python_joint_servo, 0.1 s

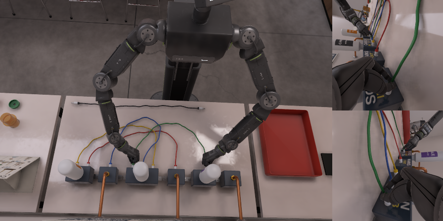R joints 34 45 -71 59 -35 27 27, 525 -274 39, 61 1 -79, -2 100 0, 0, tips 12 30 105, 14 46 105, 5 37 62, -8 34 54, -18 33 49. L joints 50 35 -102 69 13 4 -1, 529 137 39, 60 1 -80, -1 100 0, 0, tips 15 -29 105, 14 -45 105, 5 -37 61, -8 -34 55, -18 -33 49. Torso joints 870. Base. Camera 785 -166 1381, -40 5 -92, -2 100 6
right.servo_j([0.588, 0.786, -1.247, 1.037, -0.614, 0.479, 0.463])
right.gripper.move(0.000)
right.move_thumb(0.012, 0.030, 0.105)
right.move_index(0.014, 0.046, 0.105)
right.move_middle(0.005, 0.037, 0.062)
right.move_ring(-0.008, 0.034, 0.054)
right.move_little(-0.018, 0.033, 0.049)
left.servo_j([0.873, 0.619, -1.776, 1.203, 0.230, 0.073, -0.023])
left.gripper.move(0.000)
left.move_thumb(0.015, -0.029, 0.105)
left.move_index(0.014, -0.045, 0.105)
left.move_middle(0.005, -0.037, 0.061)
left.move_ring(-0.008, -0.034, 0.055)
left.move_little(-0.018, -0.033, 0.049)
torso.move(0.870)
base.move(0.000, 0.000, 0.000)

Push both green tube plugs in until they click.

right.servo_j([0.588, 0.786, -1.247, 1.039, -0.614, 0.478, 0.463])
right.move_thumb(0.012, 0.032, 0.105)
right.move_index(0.014, 0.044, 0.106)
right.move_middle(0.005, 0.037, 0.061)
right.move_ring(-0.008, 0.034, 0.053)
left.servo_j([0.855, 0.630, -1.754, 1.220, 0.222, 0.063, -0.038])
left.move_thumb(0.013, -0.032, 0.104)
left.move_index(0.014, -0.042, 0.105)
left.move_middle(0.005, -0.037, 0.060)
